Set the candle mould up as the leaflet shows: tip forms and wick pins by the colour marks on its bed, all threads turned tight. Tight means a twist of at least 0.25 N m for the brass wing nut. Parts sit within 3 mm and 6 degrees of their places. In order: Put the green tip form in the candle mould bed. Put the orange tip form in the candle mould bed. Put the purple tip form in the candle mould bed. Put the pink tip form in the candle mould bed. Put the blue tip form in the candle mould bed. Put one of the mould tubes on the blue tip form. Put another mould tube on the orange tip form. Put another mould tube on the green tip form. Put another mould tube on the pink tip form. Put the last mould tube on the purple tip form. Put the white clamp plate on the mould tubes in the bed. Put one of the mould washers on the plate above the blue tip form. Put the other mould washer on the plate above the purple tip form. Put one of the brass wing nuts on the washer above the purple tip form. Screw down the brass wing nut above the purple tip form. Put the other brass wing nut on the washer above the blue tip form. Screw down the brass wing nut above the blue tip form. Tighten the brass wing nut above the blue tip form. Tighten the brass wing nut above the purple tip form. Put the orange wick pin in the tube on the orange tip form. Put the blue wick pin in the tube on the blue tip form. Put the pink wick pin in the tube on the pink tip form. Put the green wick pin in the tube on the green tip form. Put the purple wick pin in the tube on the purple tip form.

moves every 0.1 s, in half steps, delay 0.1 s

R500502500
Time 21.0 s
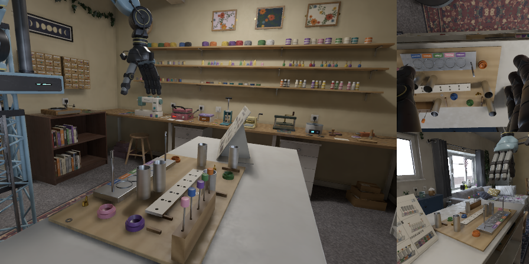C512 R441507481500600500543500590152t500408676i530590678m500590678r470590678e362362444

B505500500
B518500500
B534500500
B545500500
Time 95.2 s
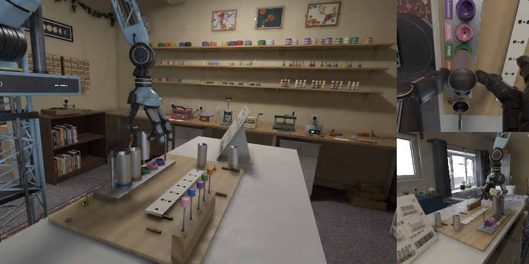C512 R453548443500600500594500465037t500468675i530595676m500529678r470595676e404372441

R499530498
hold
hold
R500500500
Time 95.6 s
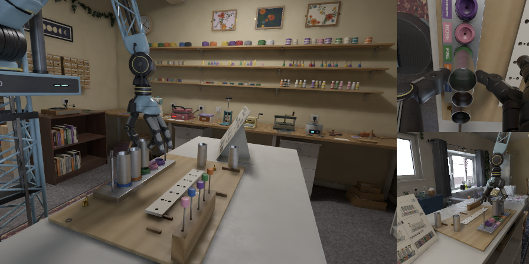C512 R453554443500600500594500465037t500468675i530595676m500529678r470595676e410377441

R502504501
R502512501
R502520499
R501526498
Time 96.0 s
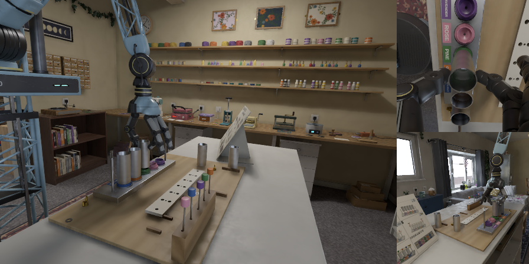C512 R453555443500600500594500465037t500468675i530595676m500529678r470595676e410378442

R501524498
R500514500
hold
R498502499
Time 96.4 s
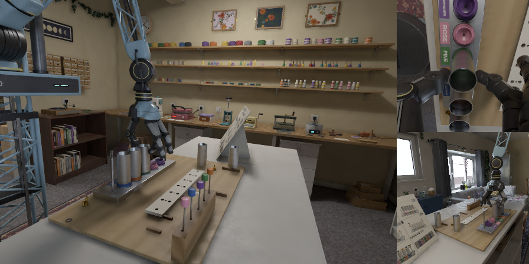C512 R454559443500600500594500465037t500468675i530595676m500529678r470595676e414381441

hold
Rt500511497m500484495
R500504500t500504499m500494499
R500506500t500499500m500501500
hold
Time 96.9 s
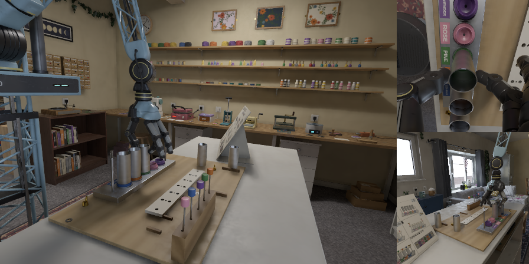C512 R454559443500600500594500465038t500468675i530595676m500530678r470595676e414381441

Rt500499500
Rt500499500m500500499
Rt500497500m500502500
Rt500492500i500510495m500507500r500510495
Ri500517491m500507500r500517490
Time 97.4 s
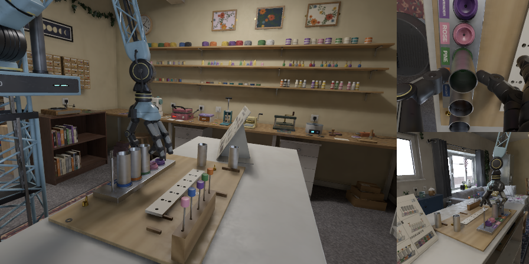C512 R454559443500600500594500465042t500466675i530595676m500532678r470595676e414381442

Rt500496500i500519489m500505500r500517490
R498498499i500515490r500515490
R500482500t500499500i500510492m500501500r500513490
R501462502500502500500i500508493r500509492
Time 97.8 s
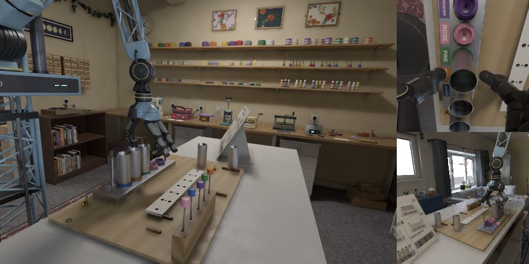C512 R453559442500600500594500465055t500460675i530615665m500538678r470615665e414381442

R513444512i500507494r500506495
R531438524500504500500
R556458542500510500500r500502498
R572484559499512502500
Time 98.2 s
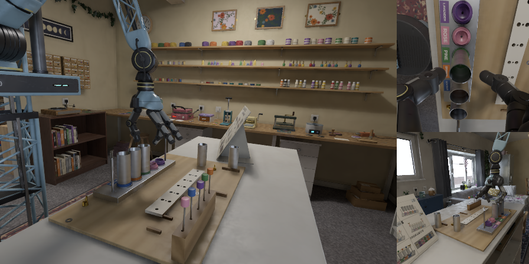C512 R457548445501600500593499463056t500459675i530624657m500539678r470624657e407374443

R583504566499512502500
R585508567500512500500r500504496
R583510566501514498500
R583510566501514498500r500505496
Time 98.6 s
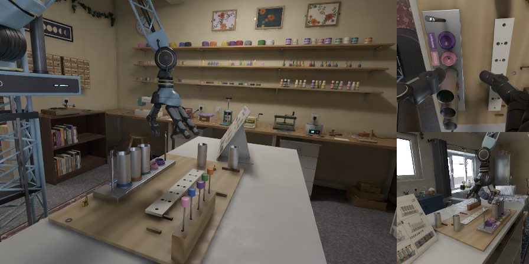C512 R473547458500600499589500455056t500459675i530625657m500539678r470621660e412380453

R583510566501512498500
R583510566501512498500r500502498
R583508564501512498500
R583510564501512498500
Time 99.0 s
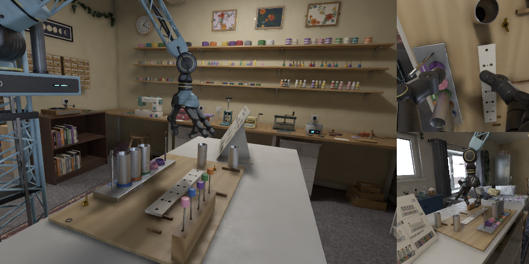C512 R491548472500600499584500446056t500459675i530625657m500539678r470625657e419389462

R578520561501512498500
R568530553501512498500
R544540536
R520542516501502498500
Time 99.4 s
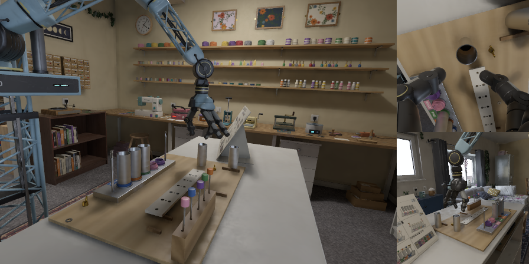C512 R507552485499600499579500438056t500459675i530625657m500539678r470625657e427401471

R503528503
R501510498
hold
hold
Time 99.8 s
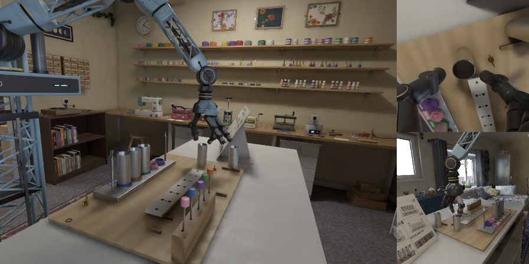C512 R510558487500600500578500438056t500459675i530625657m500539678r470625657e430407472

R499520498
R499538498t500501500m500499500
R499548498t500505500m500495500
R500542500t500508500m500492500
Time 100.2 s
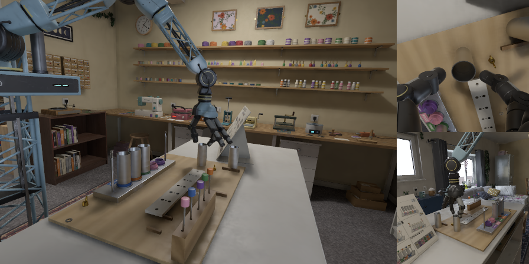C512 R510562487500600500578500438056t500459675i530625657m500539678r470625657e431409473

R500526500t500511500m500490500
Rt500504500m500498500
Rt500503500i500499501m500494499r500498502
R498502499t500507498i500496504m500486496r500493505
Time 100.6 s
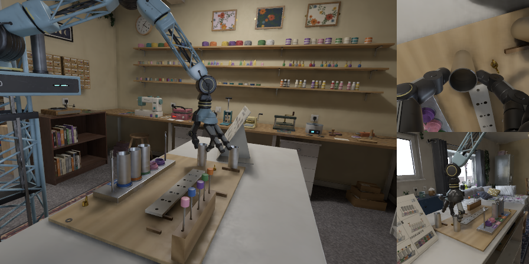C512 R510567487500600500578500438040t500467676i530625657m500531678r470625657e433413473

Rt500513496i500492507m500478493r500493506
Ri500491507r500492506
R500498500t500515496i500492506m500479494r500492506
R498482499i500492506r500492506
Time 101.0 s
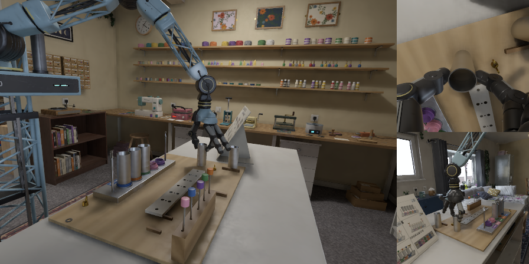C512 R510567487500600500578500438037t500468675i530618663m500529677r470618663e433413473

R497464497i500492505r500492505
R484444491500498500500i500492505m500478493r500492505
R470436481500496500500t500513496i500494504r500492505
R447448468500492500500i500493504r500492505e464432466
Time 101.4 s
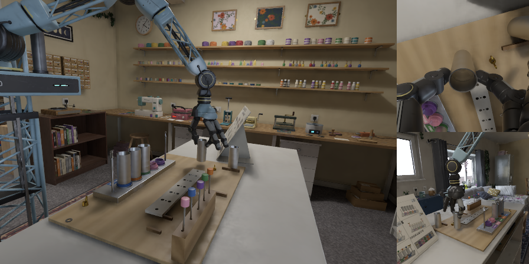C512 R509560486500600500579500438037t500469675i530607670m500529678r470607670e430407472

R426468455499488502500i500495503r500492504e464434458
R415486448499484502500e464442460
R413494447500484500500e465448463
R411498447499486502500i500498500r500497501e467454463
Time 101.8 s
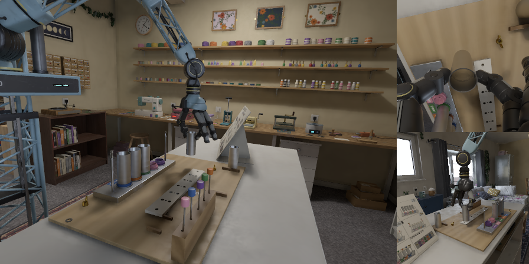C512 R495552477501600500584499445037t500469675i530601674m500529678r470598675e422393465

R411498447501486502500e469456464
R411498447501486502500i500498501e469458464
R411498447499486502500i500495502e469462464
R413498449499484502500
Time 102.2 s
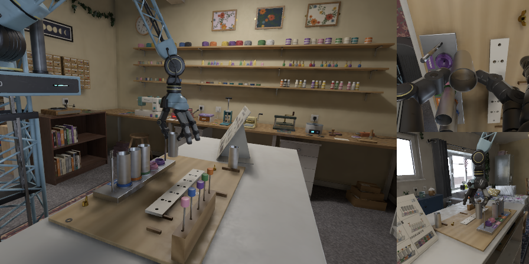C512 R476551466501600500589499455037t500469675i530599674m500529678r470595676e415383457

R420502451499486502500
R444512465499490502500
R468524480
R488520492
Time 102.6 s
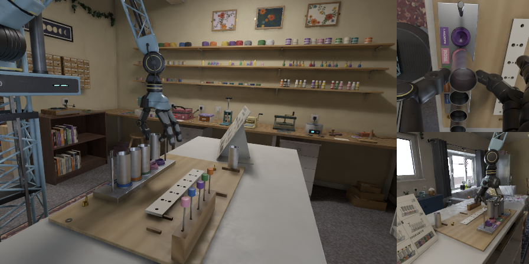C512 R460551457501600500593499464037t500469675i530594676m500529678r470595676e410378450

hold
hold
hold
R502514499
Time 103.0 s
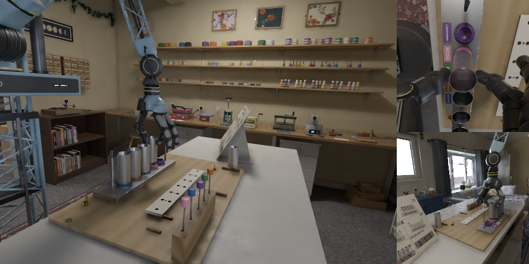C512 R458554456500600500593500464037t500469675i530594676m500529678r470595676e411379449

R502524499
R502528499
R502524501
R498514499
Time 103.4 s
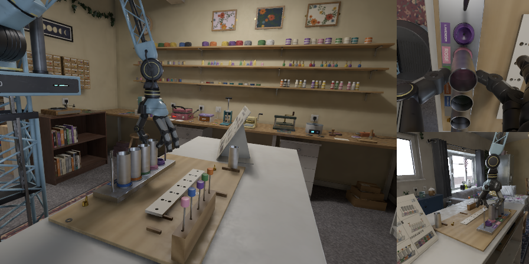C512 R459557455500600500593500464037t500469675i530594676m500529678r470595676e414382450

hold
hold
hold
R500504500t500510497m500483495
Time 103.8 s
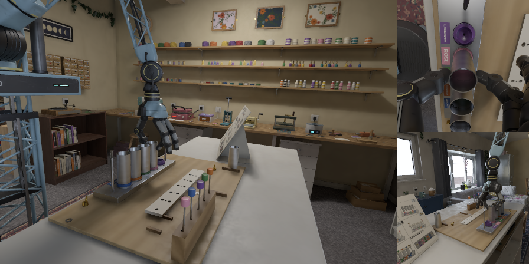C512 R458559455500600500593500464037t500469675i530594676m500529678r470595676e415383450

R500506500t500503499m500494499
Rt500499500m500501500
hold
Rt500499500m500501500
hold
Rt500497500m500502500
